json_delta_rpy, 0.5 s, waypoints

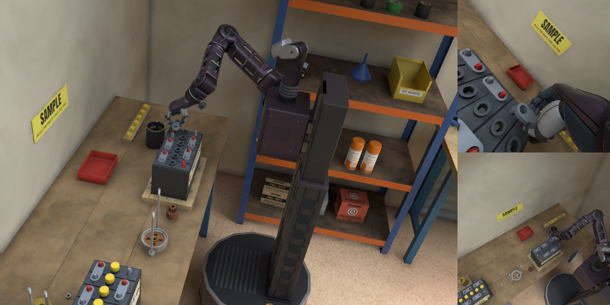R 440 5 993, 0 0 -100, 98 17 0, 19, tips 12 23 104, 19 56 105, 5 54 105, -8 34 48, -18 34 43. Base. Camera 133 1497 2011, 5 -80 -59, -98 -15 13

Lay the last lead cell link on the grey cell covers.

{"arm": {"position": {"x": 4.6, "y": 7.6, "z": -18.2}, "rotation": {"roll": -0.2, "pitch": -0.9, "yaw": -3.5}, "grip": 0.06, "thumb": {"thumb_x": 3.9, "thumb_y": 26.4, "thumb_z": -10.1}, "index": {"index_x": -1.5, "index_y": -14.3, "index_z": -4.5}, "middle": {"middle_x": -0.8, "middle_y": -11.6, "middle_z": -4.7}, "ring": {"ring_x": -0.1, "ring_y": 0.1, "ring_z": -0.2}, "little": {"little_x": 0.3, "little_y": 0.0, "little_z": 0.0}}, "base": {"forward": 0.0, "left": 0.2, "turn_left": 0.1}}
